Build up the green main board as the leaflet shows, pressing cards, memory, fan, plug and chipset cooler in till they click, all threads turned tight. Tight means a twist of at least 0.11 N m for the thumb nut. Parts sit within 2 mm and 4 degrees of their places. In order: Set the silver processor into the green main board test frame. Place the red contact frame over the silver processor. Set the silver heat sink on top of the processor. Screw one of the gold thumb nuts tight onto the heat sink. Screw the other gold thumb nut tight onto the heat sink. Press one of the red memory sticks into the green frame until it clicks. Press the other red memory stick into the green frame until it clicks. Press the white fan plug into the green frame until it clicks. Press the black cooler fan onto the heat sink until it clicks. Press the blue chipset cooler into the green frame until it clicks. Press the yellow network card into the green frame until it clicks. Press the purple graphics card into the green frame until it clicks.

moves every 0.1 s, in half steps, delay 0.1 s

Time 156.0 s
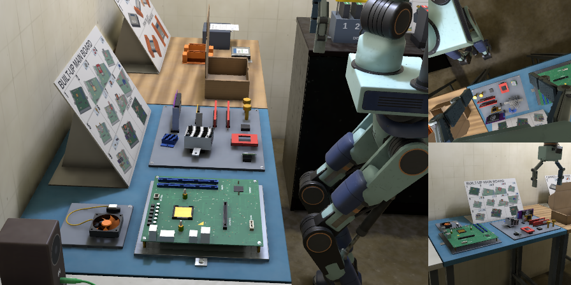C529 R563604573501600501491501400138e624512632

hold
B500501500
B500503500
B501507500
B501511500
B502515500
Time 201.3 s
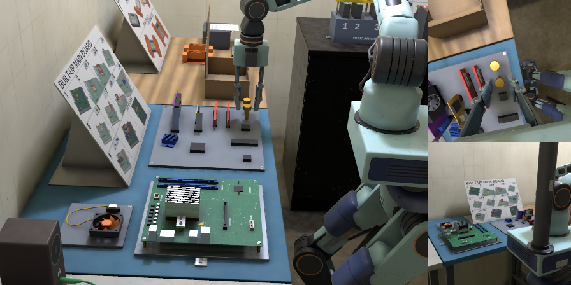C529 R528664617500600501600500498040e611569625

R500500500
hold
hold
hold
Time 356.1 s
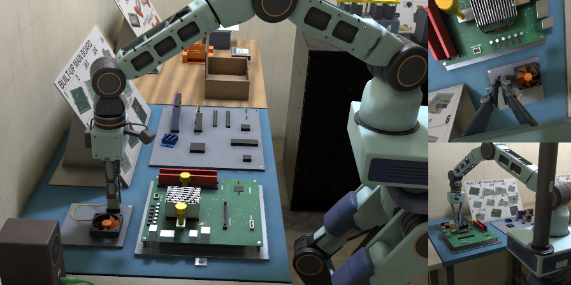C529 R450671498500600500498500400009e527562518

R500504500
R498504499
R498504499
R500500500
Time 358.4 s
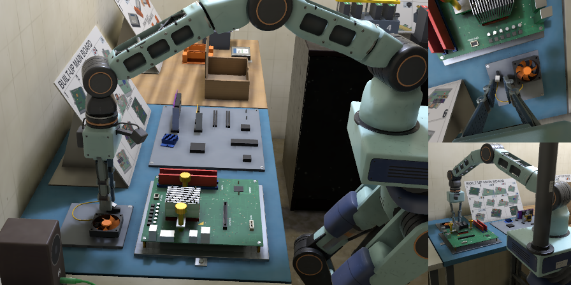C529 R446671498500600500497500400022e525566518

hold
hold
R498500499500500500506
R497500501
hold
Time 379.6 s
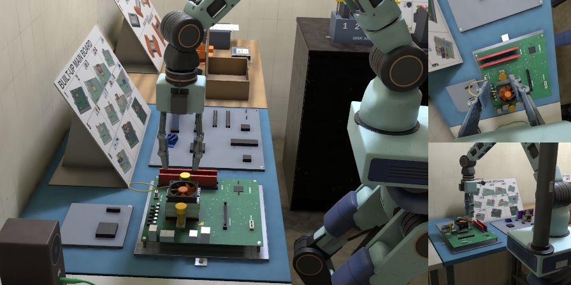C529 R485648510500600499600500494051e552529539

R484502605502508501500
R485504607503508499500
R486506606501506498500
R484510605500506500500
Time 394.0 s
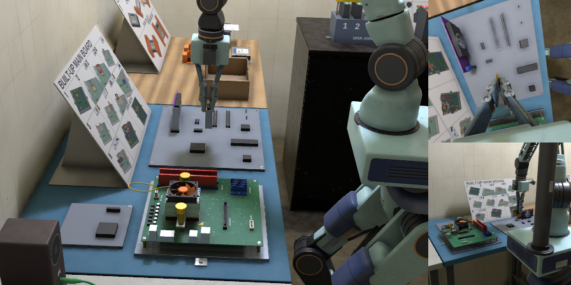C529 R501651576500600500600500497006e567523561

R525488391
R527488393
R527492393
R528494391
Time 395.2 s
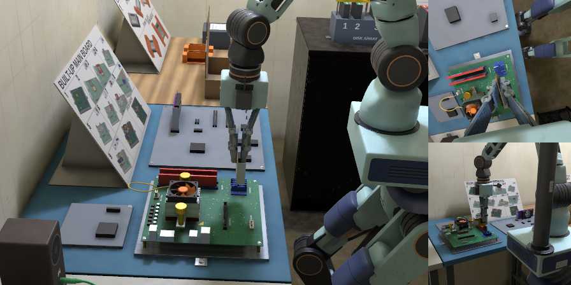C529 R518648505500600501600500497006e574518537

R525512391
R525518399
R520526416
R514530441
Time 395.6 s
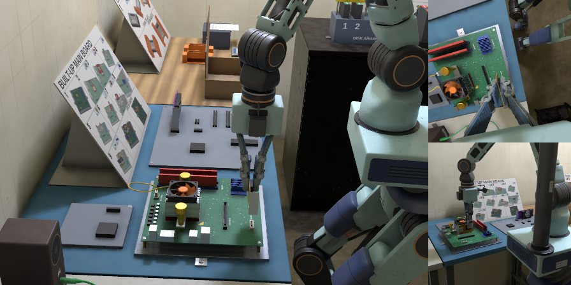C529 R523652484500600501600500497006e568521529

R508532467496500500500
R503530490
R500518500
hold
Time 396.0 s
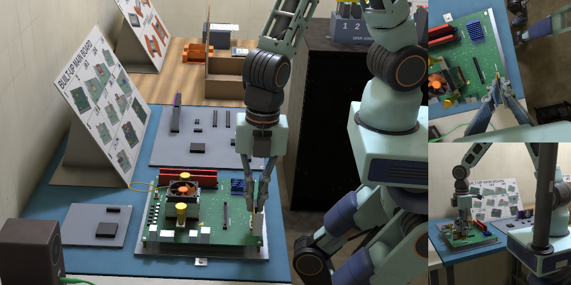C529 R525658479500600499600500497006e563524526

hold
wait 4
R500502500
R501506503
R501510503
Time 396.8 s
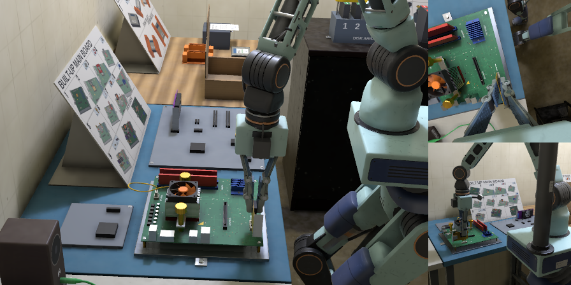C529 R524658480500600499600500497006e563524526

R500510500
R500510500
R500510500
R500508500
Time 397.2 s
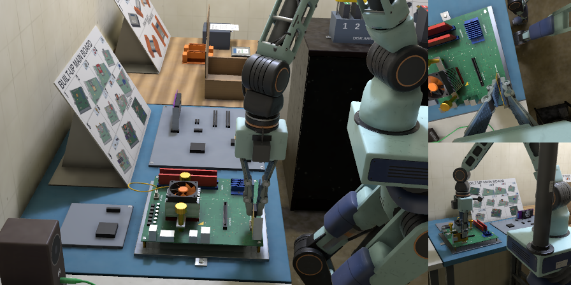C529 R525660480500600499600500498006e562525526

R500508500
R500512500
R500516500
R498520499
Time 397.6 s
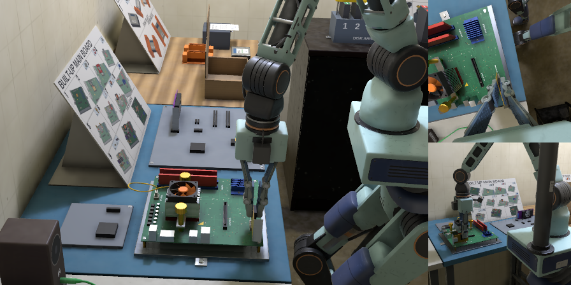C529 R525661480500600500600500498006e561525525

R500524500
R500528500
R500532500
R500536500
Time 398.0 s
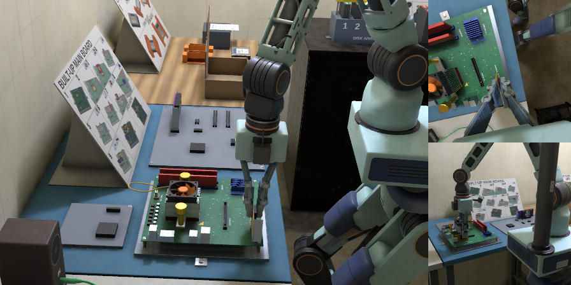C529 R525661480500600500600500498006e561525525

R497502498500500500500
R498502499
hold
R498502499500500500500
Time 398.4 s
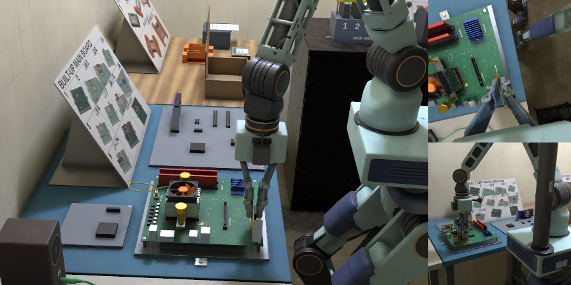C529 R525661480500600500600500498006e562525525

hold
hold
R500500500
R499500502500500500511
hold
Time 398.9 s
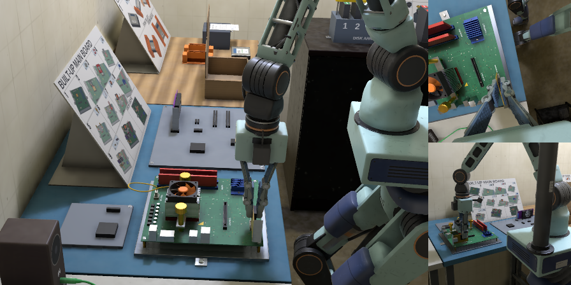C529 R525661480500600500600500498007e562525525

R500498500
hold
hold
hold
R500480500
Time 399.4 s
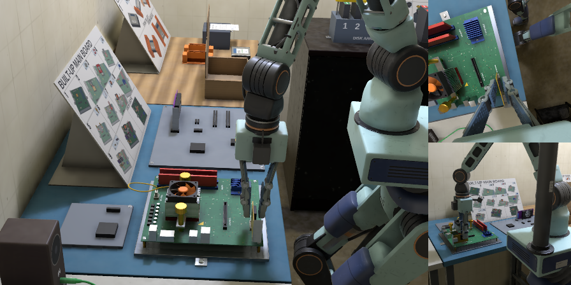C529 R525661480500600500600500498017e562525525

R500458504500500500516
R494446522
R485448540
R476456567
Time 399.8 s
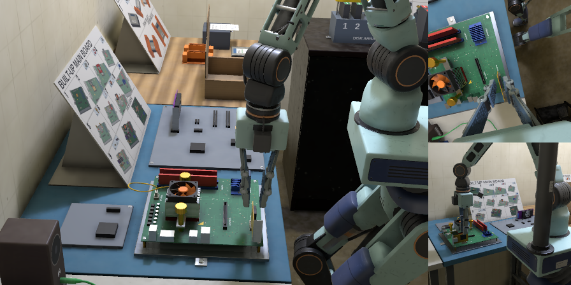C529 R523652483500600500600500497031e569520530

R469466591
R465474602
R463480606
R464484604
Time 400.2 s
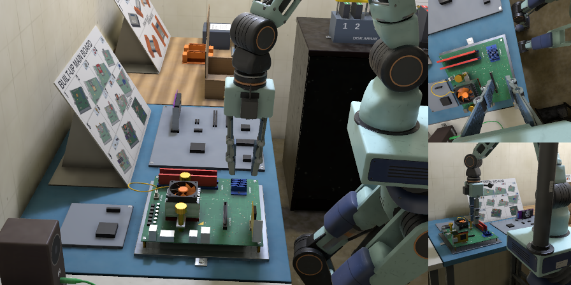C529 R517645502500600499600500497033e575517538

R464486604
R464490604
R463492606
R463494606
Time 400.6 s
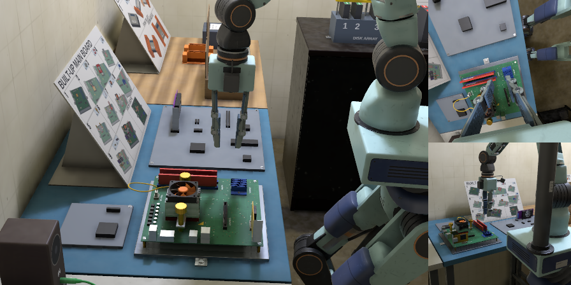C529 R510642522500600499600500498033e576517543

R464494604
R462496603
R463498606
R464500607
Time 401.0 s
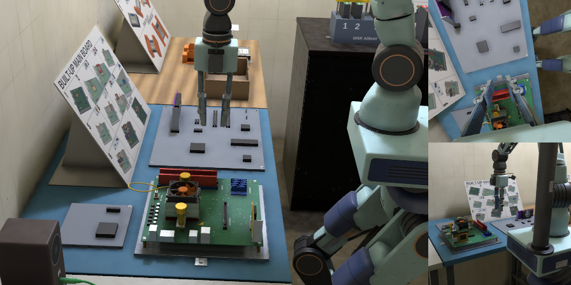C529 R501641547501600499600499498033e571519551

R463500606
R462502603
R462504603
R464506604
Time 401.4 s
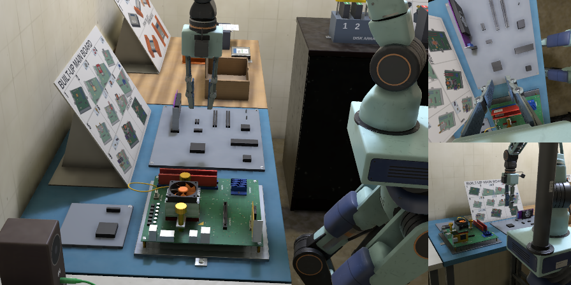C529 R494641567501600499600499498033e567522558

R464506604
R464510607
R464514604
R463518601
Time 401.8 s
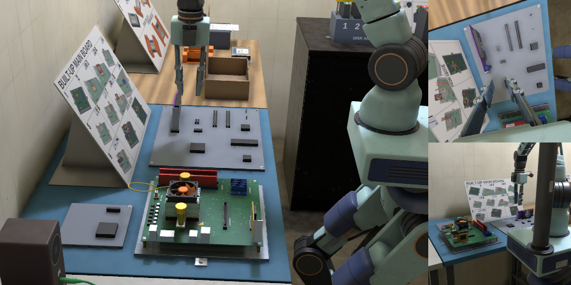C529 R485643593501600499600499497033e557532571

R465522598
R471532585
R477538566
R487538534
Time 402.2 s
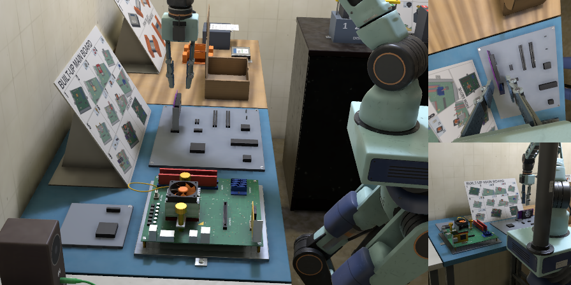C529 R479648611501600499600499497033e551540579

R496530511503500502500
R499518502
R499506497
hold
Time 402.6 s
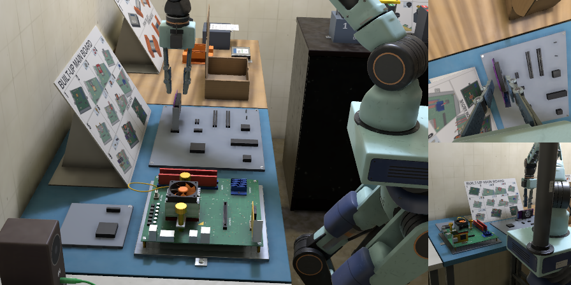C529 R477655616500600500600500498033e549545582

hold
hold
hold
R500512500
R500526500498500499500
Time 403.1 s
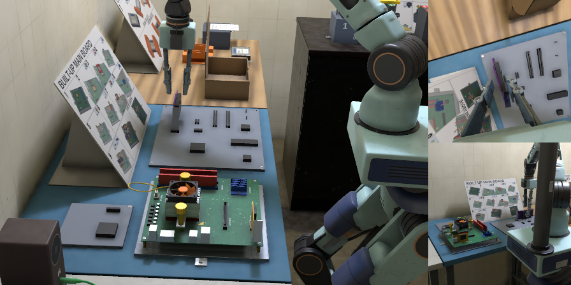C529 R477654615500600500600500498033e549544582

R500536500
R500536500
R500532500
R500522500
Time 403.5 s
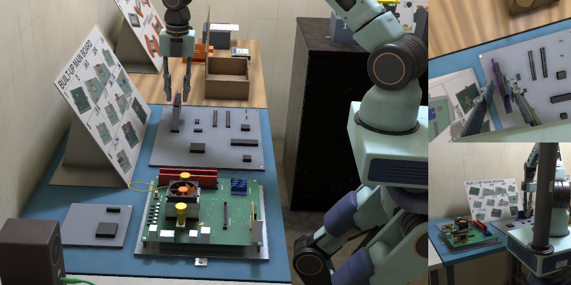C529 R477661615501600499600499498033e547547584

R500510500
hold
hold
R500500500500500500467
hold
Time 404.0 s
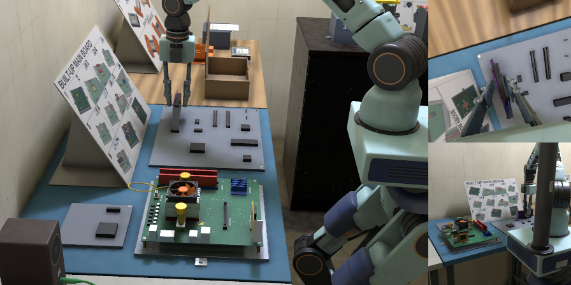C529 R477664615501600499600499498033e546549584

hold
hold
hold
hold
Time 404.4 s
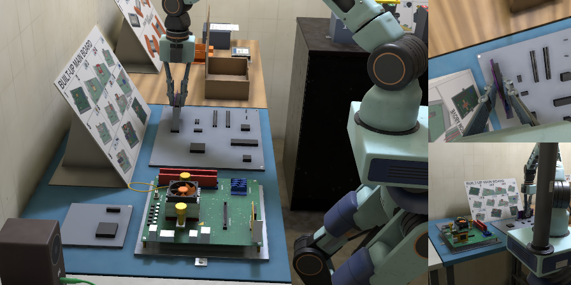C529 R477664615501600499600499498017e546549584

hold
hold
hold
hold
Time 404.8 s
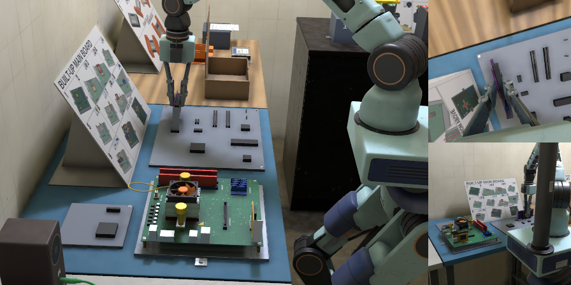C529 R477664615501600499600499498016e546549584

R500484500
R502468497
R507454476
R513448450
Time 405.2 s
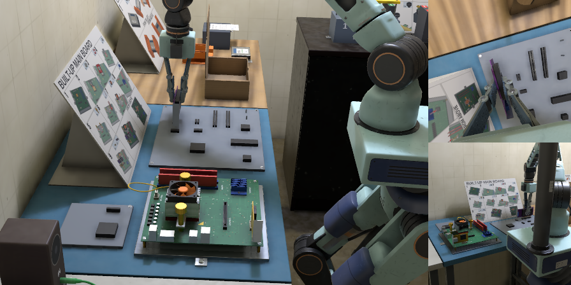C529 R478658614500600499600500497016e548545582

R519452421
R525462403501500498500
R529472396
R528476394
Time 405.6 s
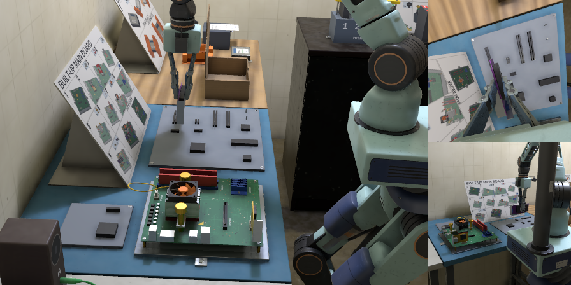C529 R482650597500600500600500497016e553536574

R530482395
R529484392
R528486394
R528490394
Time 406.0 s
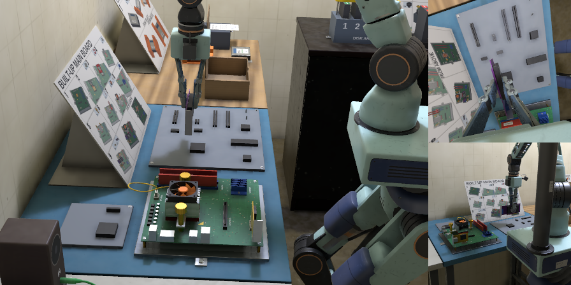C529 R488646574500600501600500497016e560527563

R529492392
R529492392
R528494391
R528496394
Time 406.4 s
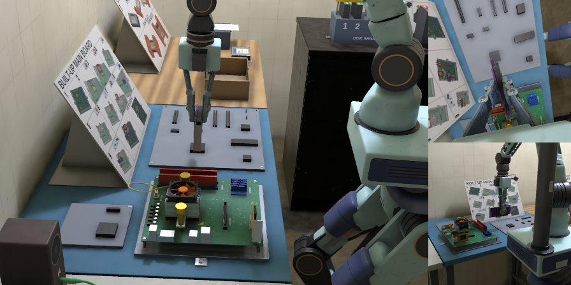C529 R495645548500600501600500497016e566522551

R528496394
R529498392
R529502392
R529504392
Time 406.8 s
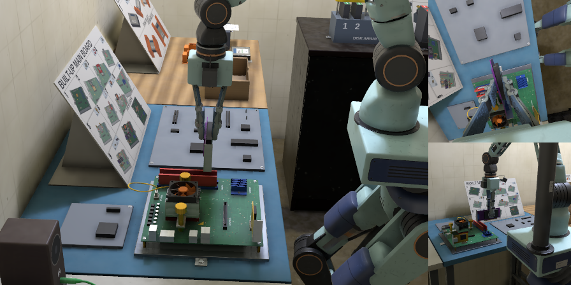C529 R501644527501600501600499497016e568520545

R529504392497500501500
R528506394
R528512394
R526518401
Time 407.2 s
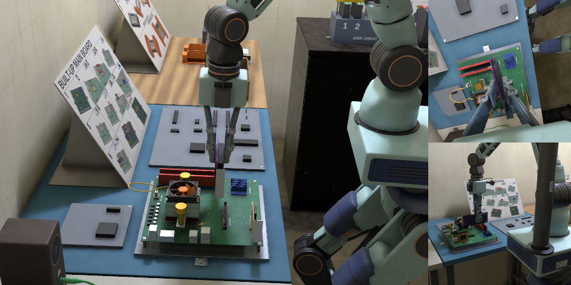C529 R508646501500600501600500497016e567521536

R521526417
R516530442
R509532468
R503530490
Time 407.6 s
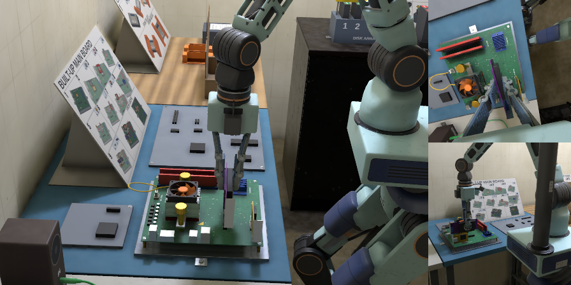C529 R512653488500600501600500497016e562524530

R500518500
hold
hold
hold
hold
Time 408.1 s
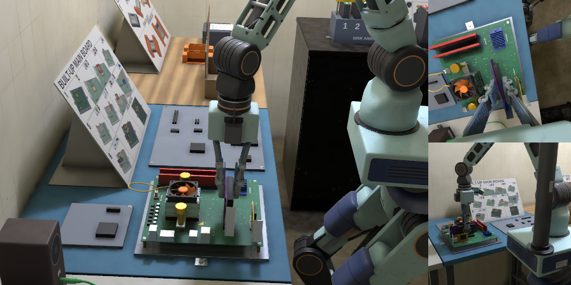C529 R512655488500600500600500497016e561524530

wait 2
R500500500
R500504500500498500500
R501508498
R501510498
R500508500
R499508502
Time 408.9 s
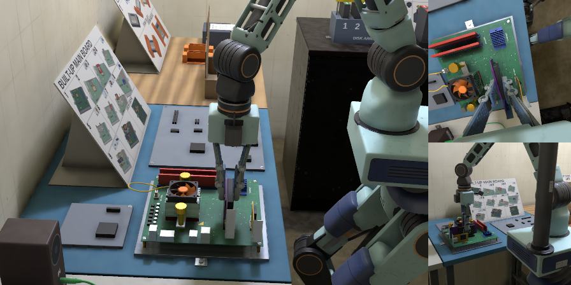C529 R512656488500600500600500498016e560525529

R500510500
R500510500
R500512500
R500516500
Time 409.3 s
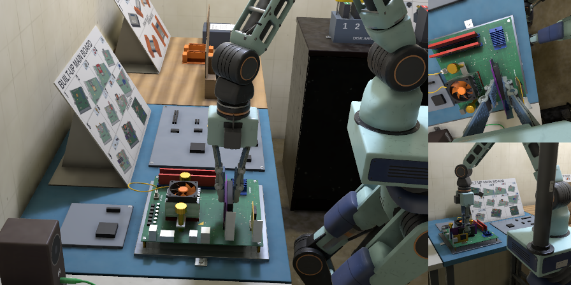C529 R512658488501600500600499498016e558526529

R500520500
R500524500
R500528500
R500532500
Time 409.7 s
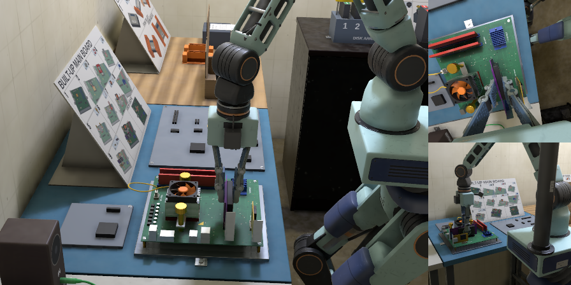C529 R511658488501600500600499498016e558526529

R500536500
R497502498500500500500
R498502499
hold
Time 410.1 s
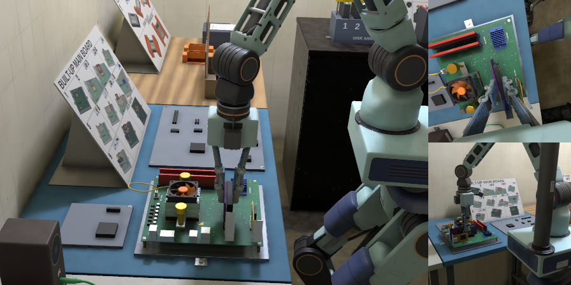C529 R511658488501600500600499498016e559526529

hold
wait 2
R500502500
R500500500500500500511
hold
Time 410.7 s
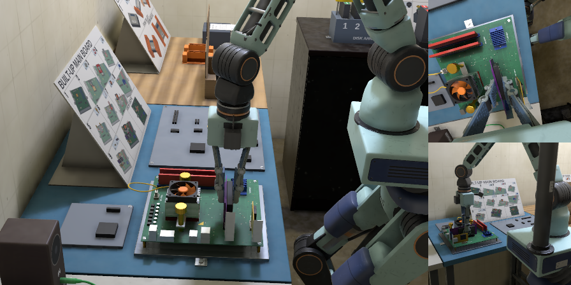C529 R511658488501600500600499498017e559526529

hold
hold
hold
hold
R502480501
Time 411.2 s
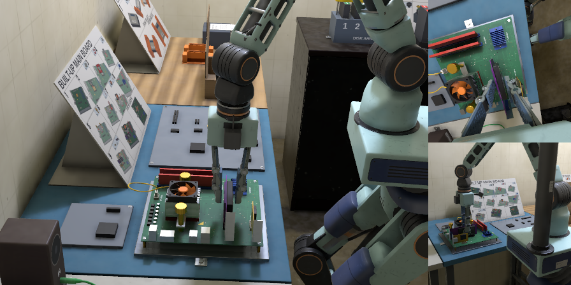C529 R511658488501600500600499498027e559526529

R503456499500500500540
R507432500500500500540
R513418501500500500540
R522418502500500500534
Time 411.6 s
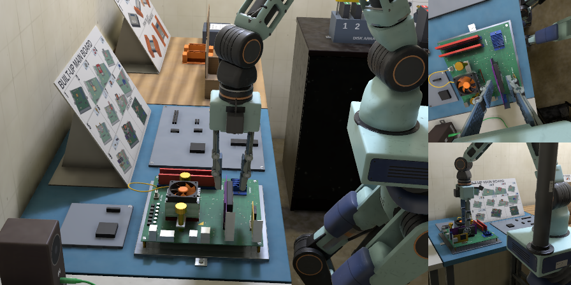C529 R513644488500600500600500498049e568521532

R529432498
R523454497
R514472499
R507486500
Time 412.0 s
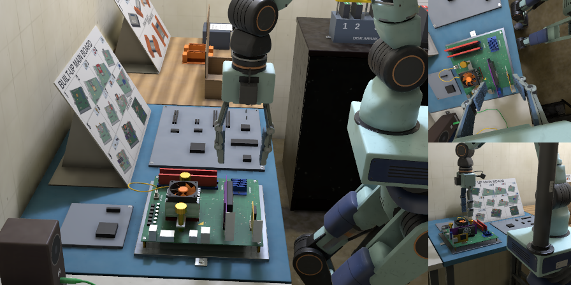C529 R517633488500600500600500498070e577517534

hold
R500500500
hold
hold
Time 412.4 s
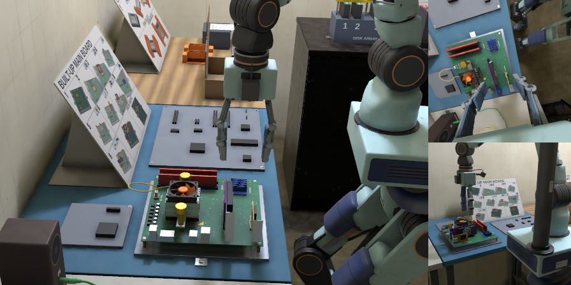C529 R518633488500600500600500498070e578517534

hold
hold
hold
hold
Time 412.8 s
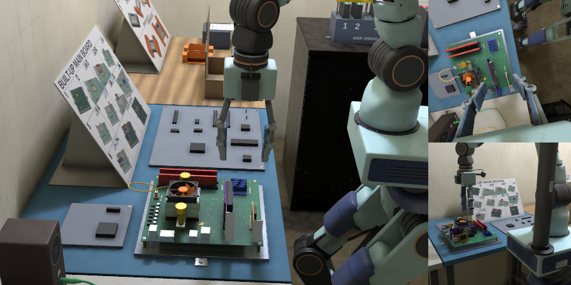C529 R518633488500600500600500498070e578517534

hold
hold
hold
hold
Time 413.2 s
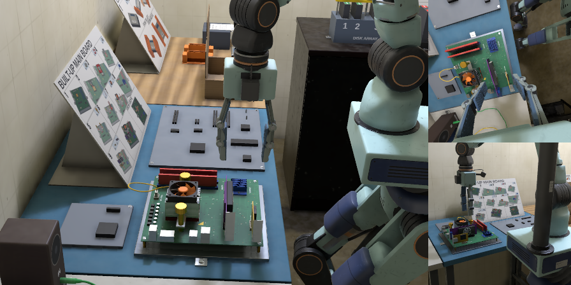C529 R518633488500600500600500498070e578517534

done
